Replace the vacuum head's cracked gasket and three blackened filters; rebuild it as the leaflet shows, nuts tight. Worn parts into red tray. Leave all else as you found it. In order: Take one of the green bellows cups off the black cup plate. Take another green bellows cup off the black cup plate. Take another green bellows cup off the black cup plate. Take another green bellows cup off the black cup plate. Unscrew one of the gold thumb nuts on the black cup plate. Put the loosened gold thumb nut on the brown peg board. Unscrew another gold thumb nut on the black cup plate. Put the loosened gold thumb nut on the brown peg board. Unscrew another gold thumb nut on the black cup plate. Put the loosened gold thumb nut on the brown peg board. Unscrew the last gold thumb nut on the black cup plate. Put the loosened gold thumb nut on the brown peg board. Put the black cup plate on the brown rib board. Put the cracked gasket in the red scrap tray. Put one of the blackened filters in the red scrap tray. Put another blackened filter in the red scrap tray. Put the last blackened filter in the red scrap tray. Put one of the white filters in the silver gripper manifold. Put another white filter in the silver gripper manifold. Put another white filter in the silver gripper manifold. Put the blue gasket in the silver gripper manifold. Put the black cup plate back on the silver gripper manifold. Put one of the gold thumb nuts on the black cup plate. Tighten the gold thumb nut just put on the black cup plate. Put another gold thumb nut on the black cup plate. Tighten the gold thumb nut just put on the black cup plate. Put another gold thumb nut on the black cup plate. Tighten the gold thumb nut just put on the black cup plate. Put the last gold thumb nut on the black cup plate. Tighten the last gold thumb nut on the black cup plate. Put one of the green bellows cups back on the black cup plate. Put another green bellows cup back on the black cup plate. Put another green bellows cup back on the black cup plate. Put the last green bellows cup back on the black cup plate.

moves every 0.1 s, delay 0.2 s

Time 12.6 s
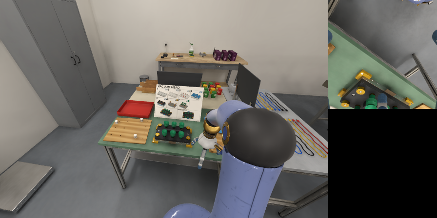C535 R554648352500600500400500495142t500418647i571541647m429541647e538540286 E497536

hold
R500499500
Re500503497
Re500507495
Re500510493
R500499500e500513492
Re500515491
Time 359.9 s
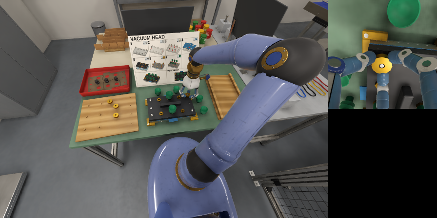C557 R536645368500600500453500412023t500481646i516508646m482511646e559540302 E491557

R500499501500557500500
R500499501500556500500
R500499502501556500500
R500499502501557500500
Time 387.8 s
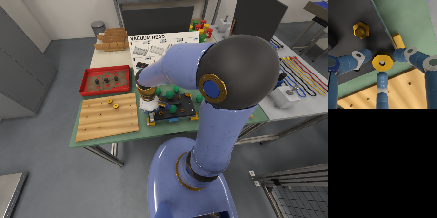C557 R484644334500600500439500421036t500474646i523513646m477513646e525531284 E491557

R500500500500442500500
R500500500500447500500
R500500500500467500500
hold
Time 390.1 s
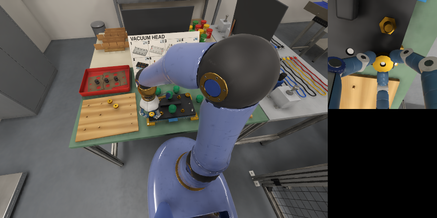C557 R485644334500600500462500408024t500481646i519510646m483510646e525531284 E491557

R500499500500559500500i484492492m513491493
R499499500500560500500
R499499500500559500500
R499499500500559501500
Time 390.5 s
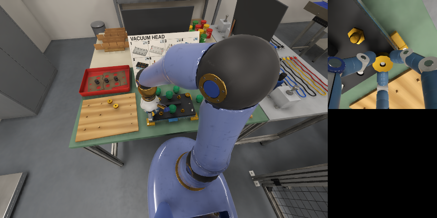C557 R485644334500600500404500471023t500481646i518510646m483510646e524531284 E491557

R500499500500559501500
R500499500500560501500
R499499500500560501500
R499499500500559500500
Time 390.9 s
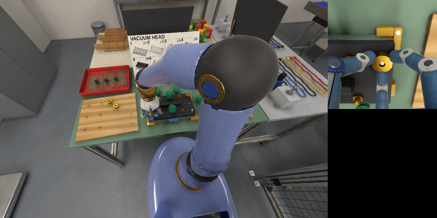C557 R485644334500600500417500556023t500481646i518509646m483509646e524531283 E491557

R499499500500560500500
R499499500500559501500
R500499500500559501500
R499499500500559501500
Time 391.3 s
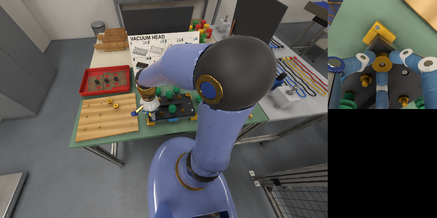C557 R485645334501600500492500600023t500481646i517510646m482509646e523531283 E491557

R499499500500559501500
R500499500500559500500i486491493m514490492
R499499500500560500500
R499499500500559500500
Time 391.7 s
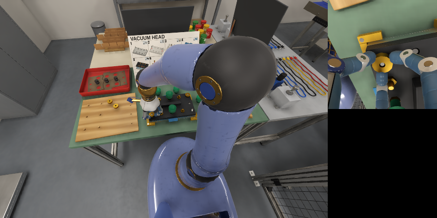C557 R485645334500600500572500569023t500481646i517510646m482510646e523531283 E491557

R500499500500559501500
R499500500500559501500e496500496
R499499500500559500500
R499499500500546500500
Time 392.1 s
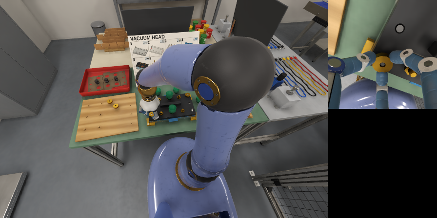C557 R485645334499600500599500487023t500481646i517510646m482509646e522531282 E491557

R500500500500523500500
hold
hold
R500499500500498500500t500509496i489493494m510492494
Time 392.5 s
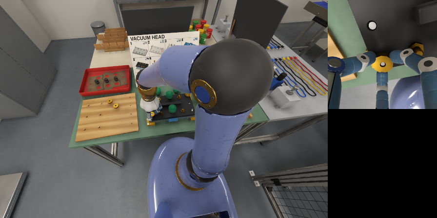C557 R485645334500600500579500438023t500481646i518510646m483510646e521531282 E491557

R500499500500497500500t500503499i496497498m504497498
R500499500500492500500t500499500i501500500m499500500
R500499500500484500500t500499500i501500500m499501500
R500500500500467500500t500498500i502501500m499501500
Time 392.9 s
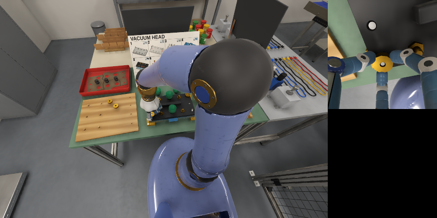C557 R485645334500600500581500441025t500480646i518510647m482510646e522531282 E491557

R500500500500451500500t500498500m498502500
R500500500500444500500t500497500i502501500
R500500500500442500500i502501500
R500500500501443500500t500498500i502501500m499501500
